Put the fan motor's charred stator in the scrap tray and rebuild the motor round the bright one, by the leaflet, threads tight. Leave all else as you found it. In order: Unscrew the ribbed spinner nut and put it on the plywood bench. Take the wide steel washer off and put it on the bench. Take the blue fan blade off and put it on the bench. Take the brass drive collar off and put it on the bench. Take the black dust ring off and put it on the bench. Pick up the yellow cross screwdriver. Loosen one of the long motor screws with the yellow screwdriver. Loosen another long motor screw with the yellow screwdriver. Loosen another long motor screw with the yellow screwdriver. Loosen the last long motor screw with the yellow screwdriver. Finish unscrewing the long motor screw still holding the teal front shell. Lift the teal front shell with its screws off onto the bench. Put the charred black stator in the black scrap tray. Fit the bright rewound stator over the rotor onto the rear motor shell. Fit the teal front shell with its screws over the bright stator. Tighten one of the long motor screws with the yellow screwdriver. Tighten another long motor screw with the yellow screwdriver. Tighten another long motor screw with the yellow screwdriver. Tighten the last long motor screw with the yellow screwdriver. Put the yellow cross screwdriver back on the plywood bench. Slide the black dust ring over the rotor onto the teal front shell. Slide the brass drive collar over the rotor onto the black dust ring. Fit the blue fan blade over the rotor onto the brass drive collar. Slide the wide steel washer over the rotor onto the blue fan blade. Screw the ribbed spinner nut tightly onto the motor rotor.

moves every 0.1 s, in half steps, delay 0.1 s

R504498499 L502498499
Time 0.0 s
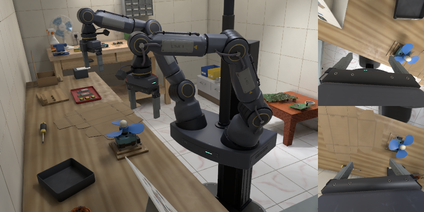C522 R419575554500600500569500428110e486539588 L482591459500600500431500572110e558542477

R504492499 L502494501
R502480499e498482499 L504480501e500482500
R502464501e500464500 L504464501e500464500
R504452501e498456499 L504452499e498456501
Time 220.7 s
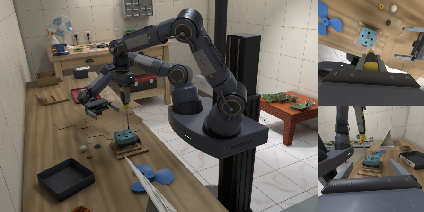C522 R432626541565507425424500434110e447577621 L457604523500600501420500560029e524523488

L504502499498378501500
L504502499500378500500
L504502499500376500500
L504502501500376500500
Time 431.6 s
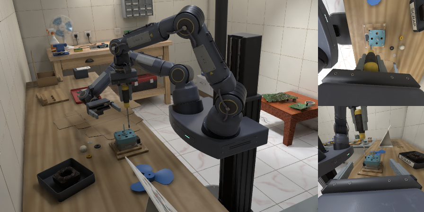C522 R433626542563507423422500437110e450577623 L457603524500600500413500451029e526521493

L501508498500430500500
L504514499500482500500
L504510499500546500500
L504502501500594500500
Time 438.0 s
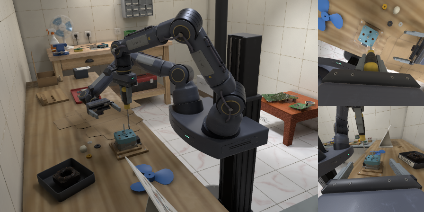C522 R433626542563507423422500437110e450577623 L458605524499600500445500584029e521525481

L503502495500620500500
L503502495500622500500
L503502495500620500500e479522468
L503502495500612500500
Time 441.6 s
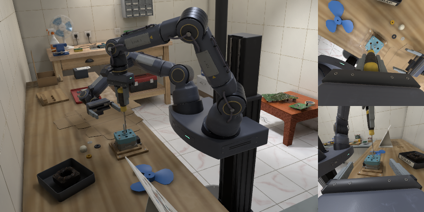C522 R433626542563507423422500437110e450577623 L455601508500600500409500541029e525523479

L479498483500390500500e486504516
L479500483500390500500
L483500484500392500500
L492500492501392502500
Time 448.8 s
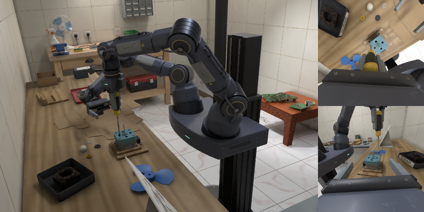C522 R433626542563507423422500437110e450577623 L450603503500600500510500600029e519530469

L502498501501380502500
L502498501500378500500
L502498499500378500500e502492522
L500498500500382500500
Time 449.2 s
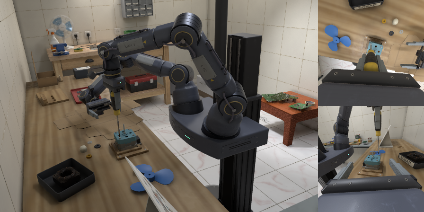C522 R433626542563507423422500437110e450577623 L450603504500600500428500570029e521527475

L501500498500378500500
L500498500501380502500
L501498498501380502500
L501498498500380500500
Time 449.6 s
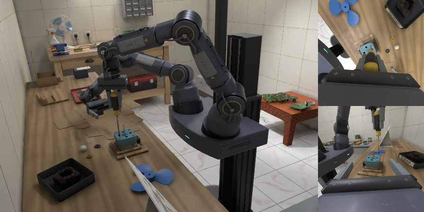C522 R433626542563507423422500437110e450577623 L449603504500600500401500487029e522524481

L501500498500380500500
L501500498500378500500e500496525
L501500498500388500500
L501506498500430500500
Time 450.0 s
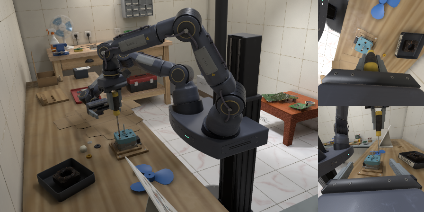C522 R433626542563507423422500437110e450577623 L449603503500600500447500415029e523523487

L504512499500484500500
L504510499500546500500
L504504501500594500500
L504502501500618500500
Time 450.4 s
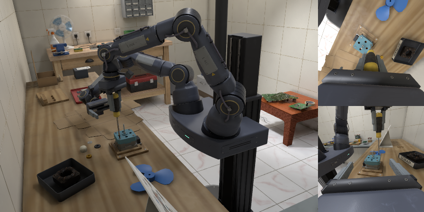C522 R433626542563507423422500437110e450577623 L449605504500600500429500430029e522523485

L504502499500624500500
L504502499502622499500
L504502499502624499500e490514463
L506502498500624500500
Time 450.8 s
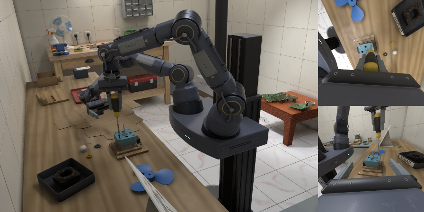C522 R433626542563507423422500437110e450577623 L449605504500600500401500512029e521525479

L506502498500624500500
L506502498500624500500
L504502499500624500500
L503502497500626500500
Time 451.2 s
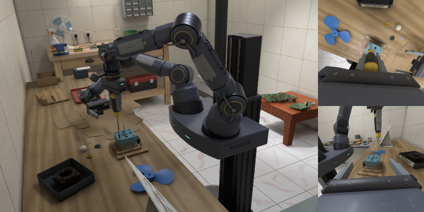C522 R433626542563507423422500437110e450577623 L450605504500600499448500585029e520528473

L503502497502624499500e487520466
L503502497502624499500
L503502497502624499500
L503502497500622500500
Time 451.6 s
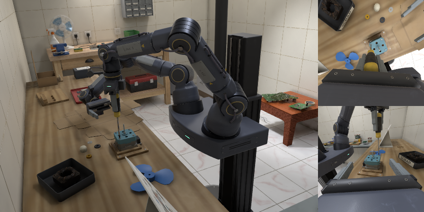C522 R433626542563507423422500437110e450577623 L450605503500600500534500594029e518531467

L503502497500624500500
L501502498502624499500e484526469
L501502498502622499500
L501502498502622499500
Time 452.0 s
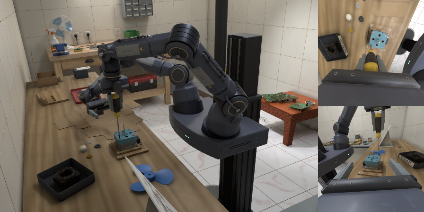C522 R433626542563507423422500437110e450577623 L450605503500600500595500533029e516535462

L502502499500624500500
L502502499500624500500
L502502499502624499500e483532475
L502502499502622499500
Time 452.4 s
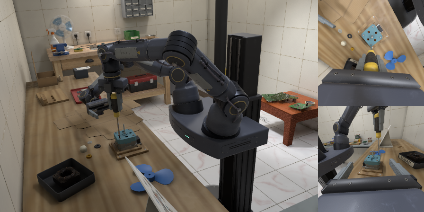C522 R433626542563507423422500437110e450577623 L449605503500600499584500446029e513540458

L502502499502624499500
L502502499500622500500e482534480
L502502501500622500500
L502502499501622498500
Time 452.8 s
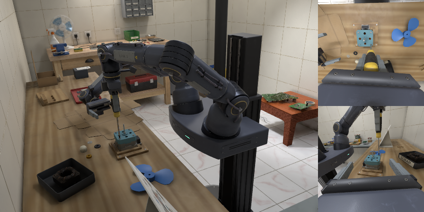C522 R433626542563507423422500437110e450577623 L449605503499600499510499400029e510546454

L502502499501614498500
L504502499502574499500
hold
L504502499500506500500
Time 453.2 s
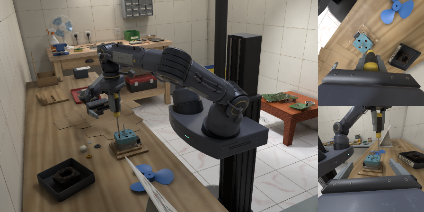C522 R433626542563507423422500437110e450577623 L449605503499600500457499410029e509549452

hold
hold
L503490497
L503482497502492499500
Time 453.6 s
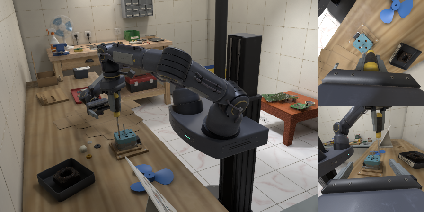C522 R433626542563507423422500437110e450577623 L449605503499600499457499410029e509549453

L503482497502452499500e503492503
L501492498500406500500e504484509
L501498498500384500500e510476514
L504498499500378500500
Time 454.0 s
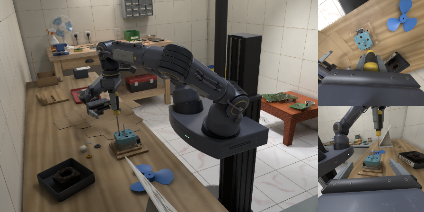C522 R433626542563507423422500437110e450577623 L449603503500600500502500400029e510547453

L506498498500380500500
L505498497500378500500
L505498497500378500500e510480516
L506498498500378500500
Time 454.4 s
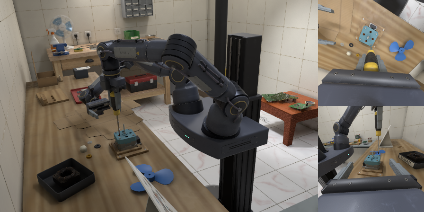C522 R433626542563507423422500437110e450577623 L450603503500600500586500449029e514539458

L504500499500380500500
L504498501500382500500
L504498501500378500500
L504498501500380500500e507484519
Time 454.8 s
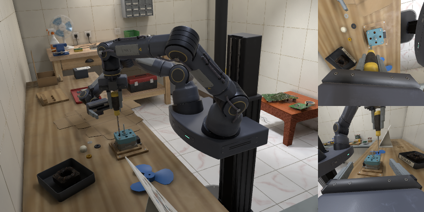C522 R433626542563507423422500437110e450577623 L450603503500600500594500535029e517534463

L504498499500380500500
L504500499500380500500
L502498501500378500500
L502498501500380500500
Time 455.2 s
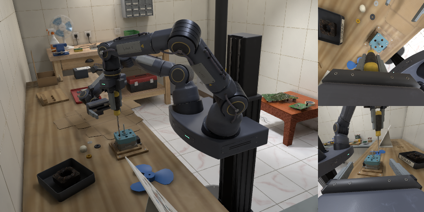C522 R433626542563507423422500437110e450577623 L450603503500600500532500595029e519530468

L502498501500380500500
L502500501500380500500e503490520
L501498502501380502500
L500498500501378502500
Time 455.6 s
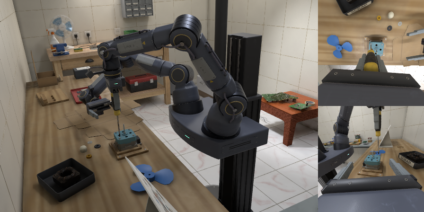C522 R433626542563507423422500437110e450577623 L450603504500600500445500584029e520527473

L502498499500380500500
L500498500500378500500
L499498498501382502500
L501498498501380502500
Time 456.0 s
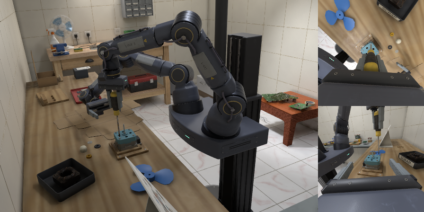C522 R433626542563507423422500437110e450577623 L449603504500600500402500521029e521525478

L501500498500378500500
L501500498500378500500e500496523
L501500498500378500500
L503500497500388500500
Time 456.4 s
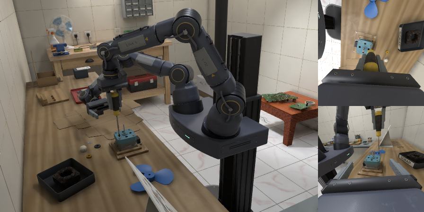C522 R433626542563507423422500437110e450577623 L449603503500600500430500428029e522523485

L502506499501430502500
L502512499501482502500
L504510499500546500500
L504504501500594500500
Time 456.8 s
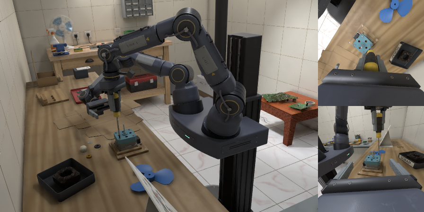C522 R433626542563507423422500437110e450577623 L449605504500600500443500418029e522523486

L504502499500616500500
L504502499500622500500
L504502499500626500500
L504502499500624500500e489516464
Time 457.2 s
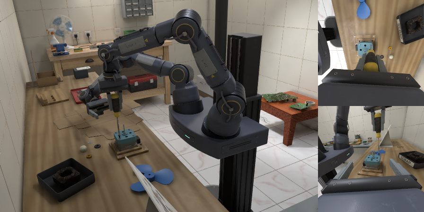C522 R433626542563507423422500437110e450577623 L449605504500600500400500491029e521525481

L504502499500622500500
L506502498502624499500
L506502498500624500500
L506502498500622500500
